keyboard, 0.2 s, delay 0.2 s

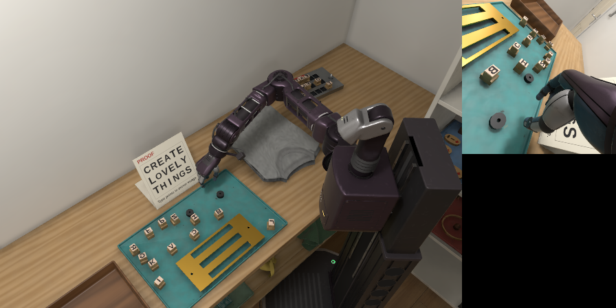R -70 1166 860, 1 100 -1, -78 1 -62, 22, tips 13 16 105, 13 63 105, 6 37 62, -8 34 55, -18 33 50. Base. Camera 1246, 0 76 65, 100 -1 0

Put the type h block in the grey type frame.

> a14 f9 s35 q1
